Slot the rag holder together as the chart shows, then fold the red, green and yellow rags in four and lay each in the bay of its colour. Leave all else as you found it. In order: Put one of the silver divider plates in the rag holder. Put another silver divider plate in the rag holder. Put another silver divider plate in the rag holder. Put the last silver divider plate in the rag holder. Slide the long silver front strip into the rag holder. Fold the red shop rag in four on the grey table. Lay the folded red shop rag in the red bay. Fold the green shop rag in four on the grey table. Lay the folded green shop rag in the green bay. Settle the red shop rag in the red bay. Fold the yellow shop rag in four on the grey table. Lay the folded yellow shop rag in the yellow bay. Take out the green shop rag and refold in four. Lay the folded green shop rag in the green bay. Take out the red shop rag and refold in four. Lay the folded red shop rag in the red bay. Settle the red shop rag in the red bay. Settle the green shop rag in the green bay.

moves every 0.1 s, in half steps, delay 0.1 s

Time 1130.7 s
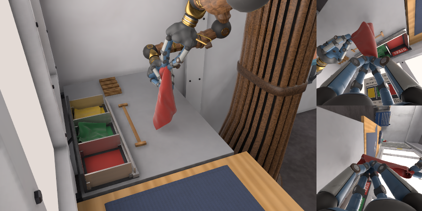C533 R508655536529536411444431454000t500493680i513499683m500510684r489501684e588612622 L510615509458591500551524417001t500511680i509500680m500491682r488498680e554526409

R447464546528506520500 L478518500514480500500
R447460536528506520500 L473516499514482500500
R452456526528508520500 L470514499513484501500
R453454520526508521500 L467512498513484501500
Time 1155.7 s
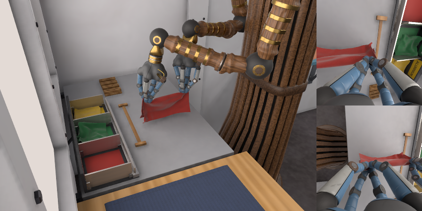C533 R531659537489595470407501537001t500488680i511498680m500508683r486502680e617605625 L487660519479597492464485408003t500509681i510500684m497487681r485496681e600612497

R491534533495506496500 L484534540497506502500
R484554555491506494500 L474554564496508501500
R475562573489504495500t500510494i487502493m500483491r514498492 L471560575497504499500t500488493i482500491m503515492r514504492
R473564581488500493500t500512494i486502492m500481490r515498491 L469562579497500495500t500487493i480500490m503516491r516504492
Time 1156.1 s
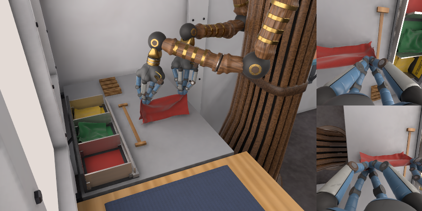C533 R528668546491594467408505540001t500488680i511498679m500508683r486502680e622603626 L483669528479597491461483410003t500509681i510500684m497487681r485496681e593610498

R472564582488498493500t500513493i484502491m500479489r517498490 L469560582493498490500t500486492i478500489m503518490r518504490
R470560581490498492500t500514492i482503490m500477488r519498489 L468556580491498487500t500484491i475500487m503520488r519504489
R474552576491498494500t500516491i480503488m500475486r521498487 L471550575490500485500t500483490i474500486m503522487r521504488
R479544568493498493500m500474486 L474540569488500486500t500482490i472500485m503523486r523504487
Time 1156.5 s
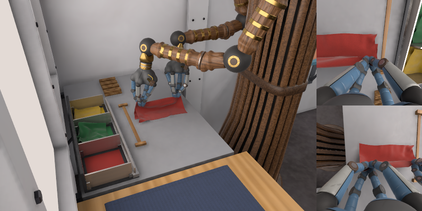C533 R521682563497591459408514538000t500488680i511497680m500508683r487502680e620604626 L476683545487598484460480410002t500509681i510500684m497487681r486496681e570601504

R483536560495500493500t500513493i484502491m500479489r517498490 L477532562489498491500
R485528549495500493500i484502490m500478488r517498490 L482524551488498493500
R489518534t500510495i488502493m500483491r513498493 L489516534492500496500
R496510519501498497500t500509495i490502494m500485492r511498494 L495508521496500498500r523504486
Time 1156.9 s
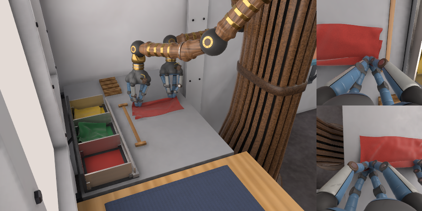C533 R517689575502589454409521536000t500488680i510498679m500508683r487502680e616606625 L471690558495596473460474412002t500509681i510499684m497487681r486496681e554589519

L498502508t500485491i477500488m503519489r518504489
Lt500487493i480500490m503516491r516504491
R502498499m500484492 Lt500485492i478501489m503518490r517504490
Rt500508496 Li476501488m503520489r519504489
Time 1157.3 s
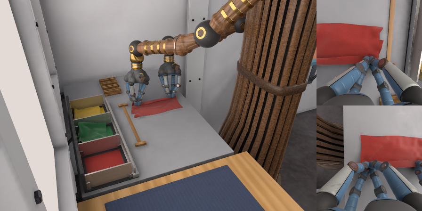C533 R516690577503589454409521536001t500489680i511499679m500509683r487503680e615606625 L470690559496596472460473413003t500509681i510499683m497487681r486496681e552587521

Ri490501495m500484493 Lt500484491m503520488r520504488
Rt500503497i496501497m500492496r505497496 Lt500492494i486501493m503513492r512504492
Rt500494499i506502499m500508500r496497498 Lt500507499i502501497m503499496r500504496
Rt500486501i511502499m500511495r491498498 Lt500507496i512500497m503491498r492504498
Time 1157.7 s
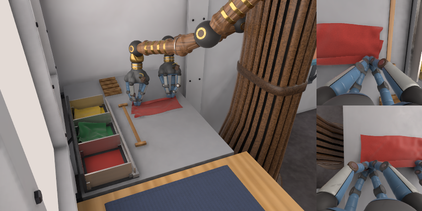C533 R516690577503589454409521536001t500487680i511498679m501508683r486502680e615606625 L470690560496596473460473413003t500509681i510500684m497487681r485497680e552587521

Rt500489500i512502500m499518498r491498500 Lt500513499i514499495m503489499r492503499
Rt500494500m500515497 Lt500513498i516499495m503489500r491502500
Ri504500501m500508500r497500501 Lt500508500i508500498m501495500r496500500
Rt500501499 Lt500501500i502500500m500499500r499500500
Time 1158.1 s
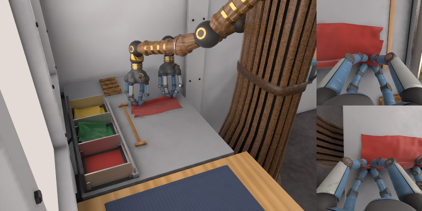C533 R516690577503589454409521536027t500476680i523500679m500523679r478500679e615606625 L470691559496596473459473413027t500524678i523500677m500477678r477501678e552587521

R503498501t500498499i503500500m500502500r497500500 L503496498t500503501i504500502m500496501r496499501
R500490507500498500500t500492500i508500500m500508500r491500500 L502490499501498502500t500509500i509500501m500490500r490500500
R499478516499494503500t500487500i513500500m500513500r486500500 L498480501499494503500t500515500i514500500m500485500r485500500
R498462528500488507500t500484500i517500500m500517500r483500500 L494464502501488502500t500517500i517500500m500482500r482500500
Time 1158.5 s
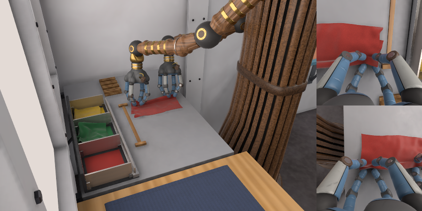C533 R516689578503589454409521535036t500472679i527500679m500527679r473500679e615606626 L470689559496596473461473412039t500530679i529500679m500471678r471500678e553588520

R496452537502484511500t500483500i518500500m500518500r482500500e502496518 L493452500504480502500t500517500i518500500m500482500r481500500
R491458530503480515500t500486500i515500500m500515500r485500500 L505458489512476499500
R490472514505476518500m500510500 L516472477518474498500m500493500
R489482502506476520500 L523484470520472494500
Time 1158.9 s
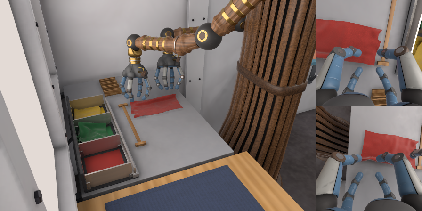C533 R514680585501590456403512522074t500452679i546500679m500546679r453500679e616605629 L470681559499598478475479406077t500549679i548500679m500452678r452500678e556591514

R489488498507478522500i502500500 L525488466522472493500
R491490497507478522500 L525490466523472491500
R491490497507478522500 L526490468523472491500
R491490497506478523500 L525490469524474493500
